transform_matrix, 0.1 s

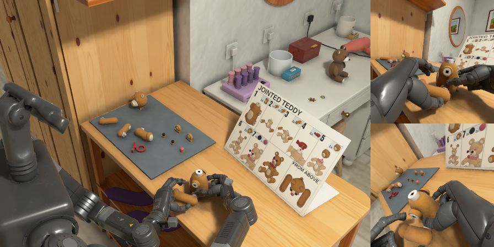R 548 18 45, -49 76 -42, 84 54 0, 30, tips 15 15 124, 16 75 125, 6 45 63, -10 43 56, -22 42 51. L 472 16 42, 88 16 -45, -15 -81 -57, 65, tips 15 -7 124, 24 -87 125, 6 -87 125, -10 -40 66, -22 -39 59. Base. Camera 27 -764 1028, 40 69 -61, 86 -51 -1
right matrix: -0.230 0.839 -0.493 0.548 0.355 0.544 0.760 0.018 0.906 0.000 -0.423 0.045; gripper: 0.030; thumb: 0.015 0.015 0.124; index: 0.016 0.075 0.125; middle: 0.006 0.045 0.063; ring: -0.010 0.043 0.056; little: -0.022 0.042 0.051
left matrix: 0.456 -0.150 0.877 0.472 -0.567 -0.809 0.156 0.016 0.686 -0.568 -0.454 0.042; gripper: 0.065; thumb: 0.015 -0.007 0.124; index: 0.024 -0.087 0.125; middle: 0.006 -0.087 0.125; ring: -0.010 -0.040 0.066; little: -0.022 -0.039 0.059
base: 0.000 0.000 0.000

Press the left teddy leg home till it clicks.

right matrix: -0.231 0.839 -0.493 0.548 0.355 0.544 0.760 0.018 0.906 0.001 -0.423 0.045; gripper: 0.015; thumb: 0.014 0.038 0.119; index: 0.018 0.052 0.120; little: -0.021 0.041 0.051
left matrix: 0.457 -0.151 0.877 0.472 -0.567 -0.809 0.156 0.016 0.686 -0.568 -0.455 0.041; gripper: 0.066; ring: -0.010 -0.040 0.065; little: -0.021 -0.039 0.059
